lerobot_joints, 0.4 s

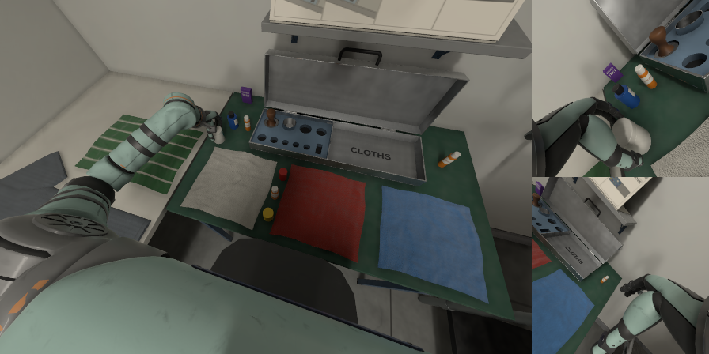R joints -47 78 83 126 127 -96 46, 297 -458 324, 0 0 -100, 100 0 0, 81, tips 13 -10 103, 18 89 104, 3 90 105. L joints 21 54 -13 108 61 -85 61, 509 351 49, 0 0 -100, -100 -10 0, 57, tips 12 -4 104, 18 -74 105, 3 -74 105. Torso joints 237. Base. Head 17 54. Camera 127 21 543, 44 17 -88, 29 -96 -4
{"right_j1.pos": -47.4, "right_j2.pos": 78.0, "right_j3.pos": 83.2, "right_j4.pos": 126.1, "right_j5.pos": 126.8, "right_j6.pos": -95.7, "right_j7.pos": 46.4, "right_grip.pos": 100, "right_thumb_x.pos": 12.6, "right_thumb_y.pos": -10.3, "right_thumb_z.pos": 103.3, "right_index_x.pos": 17.8, "right_index_y.pos": 89.0, "right_index_z.pos": 104.3, "right_middle_x.pos": 3.4, "right_middle_y.pos": 89.6, "right_middle_z.pos": 105.3, "left_j1.pos": 21.3, "left_j2.pos": 53.7, "left_j3.pos": -12.8, "left_j4.pos": 108.2, "left_j5.pos": 60.6, "left_j6.pos": -85.3, "left_j7.pos": 60.6, "left_grip.pos": 71, "left_thumb_x.pos": 12.3, "left_thumb_y.pos": -4.4, "left_thumb_z.pos": 104.4, "left_index_x.pos": 18.2, "left_index_y.pos": -73.9, "left_index_z.pos": 104.8, "left_middle_x.pos": 3.2, "left_middle_y.pos": -74.3, "left_middle_z.pos": 104.9, "t1.pos": 236.5, "forward.pos": 0.0, "left.pos": 0.0, "turn_left.pos": 0.0, "pan.pos": 17.1, "tilt.pos": 54.4}

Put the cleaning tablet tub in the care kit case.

{"right_j1.pos": -47.4, "right_j2.pos": 78.0, "right_j3.pos": 83.2, "right_j4.pos": 126.1, "right_j5.pos": 126.8, "right_j6.pos": -95.7, "right_j7.pos": 46.4, "right_grip.pos": 100, "right_thumb_x.pos": 12.6, "right_thumb_y.pos": -10.3, "right_thumb_z.pos": 103.3, "right_index_x.pos": 17.8, "right_index_y.pos": 89.0, "right_index_z.pos": 104.3, "right_middle_x.pos": 3.4, "right_middle_y.pos": 89.6, "right_middle_z.pos": 105.3, "left_j1.pos": 21.6, "left_j2.pos": 53.6, "left_j3.pos": -13.0, "left_j4.pos": 108.1, "left_j5.pos": 60.6, "left_j6.pos": -85.5, "left_j7.pos": 60.7, "left_grip.pos": 54, "left_thumb_x.pos": 12.6, "left_thumb_y.pos": -12.4, "left_thumb_z.pos": 104.4, "left_index_x.pos": 17.5, "left_index_y.pos": -64.9, "left_index_z.pos": 104.9, "left_middle_x.pos": 3.2, "left_middle_y.pos": -68.1, "left_middle_z.pos": 104.9, "t1.pos": 236.5, "forward.pos": 0.2, "left.pos": -0.1, "turn_left.pos": 0.0, "pan.pos": 17.0, "tilt.pos": 54.4}
